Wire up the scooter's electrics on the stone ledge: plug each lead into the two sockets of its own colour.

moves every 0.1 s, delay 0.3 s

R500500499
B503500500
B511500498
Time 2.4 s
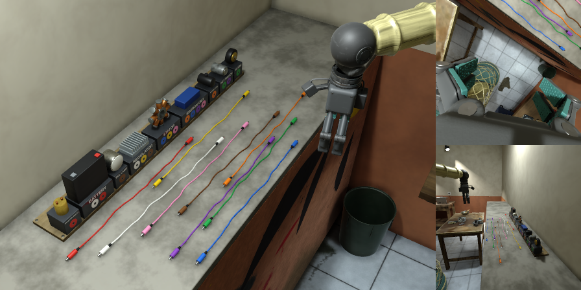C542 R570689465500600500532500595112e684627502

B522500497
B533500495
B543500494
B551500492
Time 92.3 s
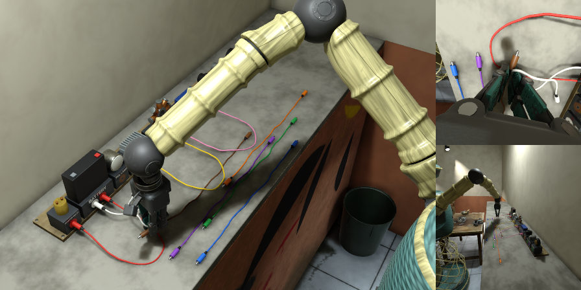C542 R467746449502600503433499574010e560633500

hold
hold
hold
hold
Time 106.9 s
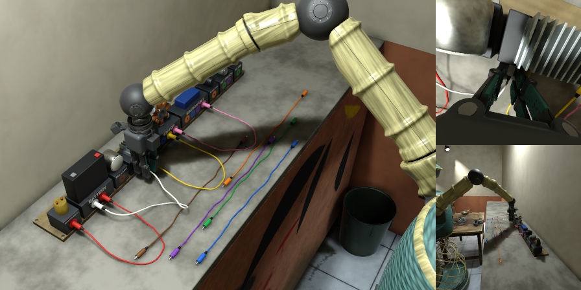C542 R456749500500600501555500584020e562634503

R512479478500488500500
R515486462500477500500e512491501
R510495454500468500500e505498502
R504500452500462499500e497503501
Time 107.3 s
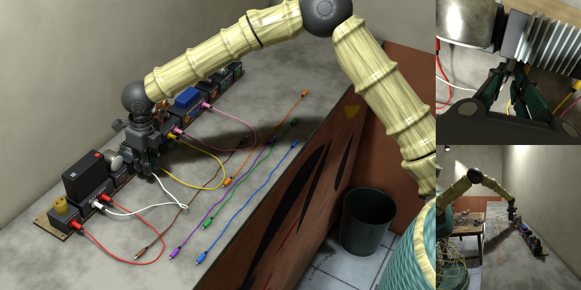C542 R457745499499600501554500584020e564631503

R501503451500460499500e491507499
R501503450500461500500e490508498
R502503450499461500500
R502503451499460499500
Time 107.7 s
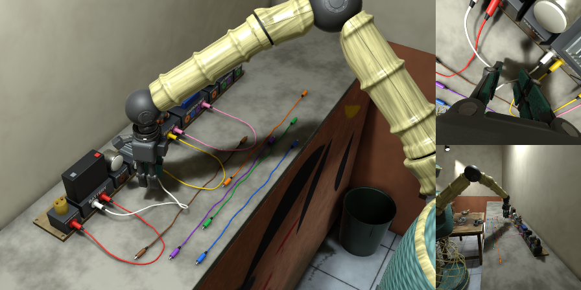C542 R461742478500600501504499600033e566630502

R501504453500462499500e485510495
R501505454500465500500e485511495
R501507463500474500500
R502510473499484500500
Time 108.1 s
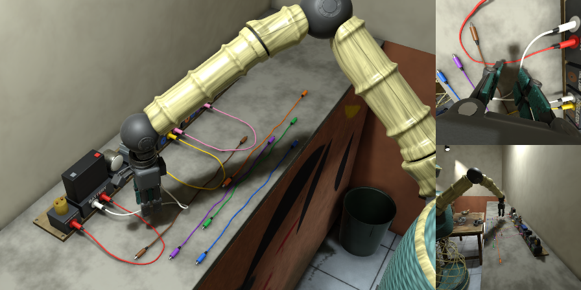C542 R462743459500600500454500589033e562633501

R501509484499493500500
R500506492
R500503497
hold
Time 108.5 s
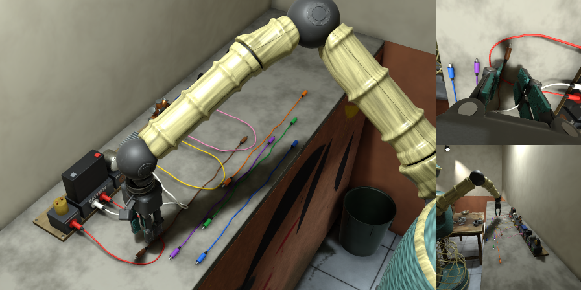C542 R462746443500600500423500563033e556636498

R500500500
hold
hold
R500499499500500500487
hold
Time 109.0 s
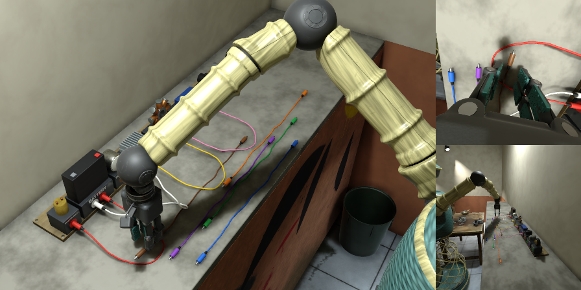C542 R462748441500600500422500562033e554637497

R500500500
hold
R501504499500501500500
R502511498500502500500
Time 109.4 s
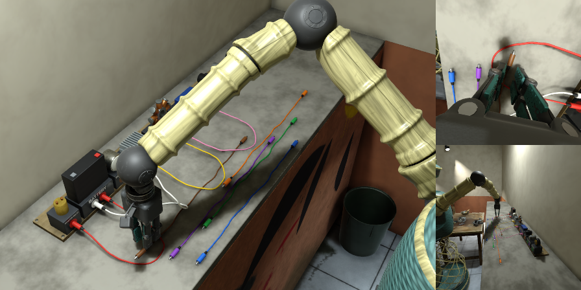C542 R462747441500600500422500562020e554637497

R502516498500502500500
R501516498500502500500
R501514499e495507501
R501510500
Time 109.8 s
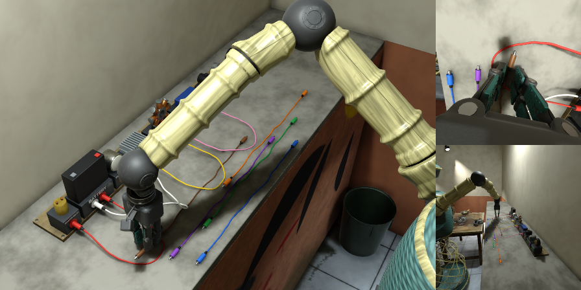C542 R463751440500600500423500563020e554637496

R500506500
hold
R500503500500500500480
hold
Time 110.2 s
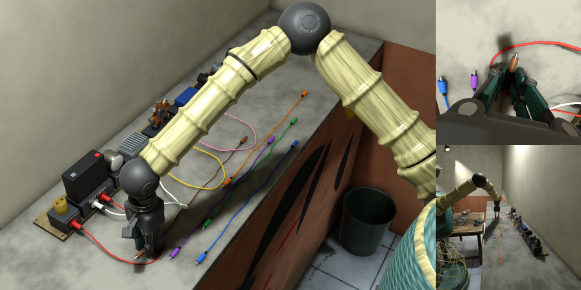C542 R463756440500600500424500565020e552640496

hold
hold
hold
hold
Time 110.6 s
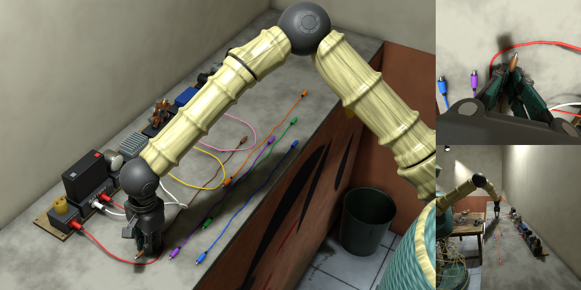C542 R463756440500600500424500565010e551640496

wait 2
R500491499
R498480497500501500500
R490473483500506500500
R481474467500511500500e487491472
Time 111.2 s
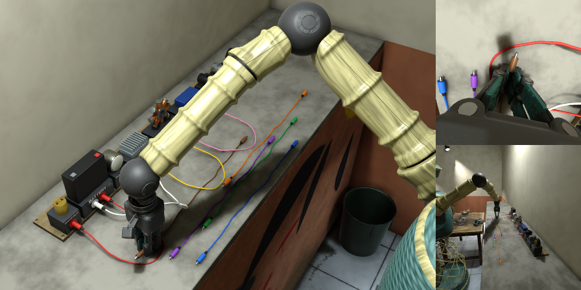C542 R463756440500600500424500564009e551640496

R471483455501516500500e477496460
R467491450500519500500e472500452
R466495447500519500500e471503448
R467494447500519501500e473506448
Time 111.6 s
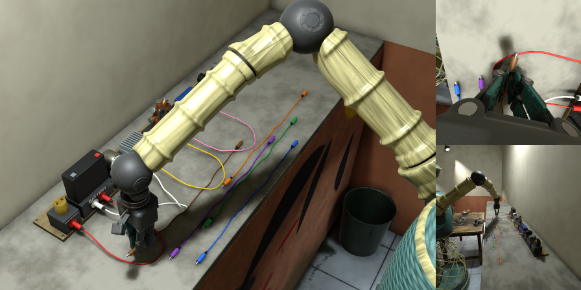C542 R459746433500600500429500571009e550636490

R467494447500520501500e475508448
R470493454500520501500e480508453
R485489489499523501500
R502485529499526502500
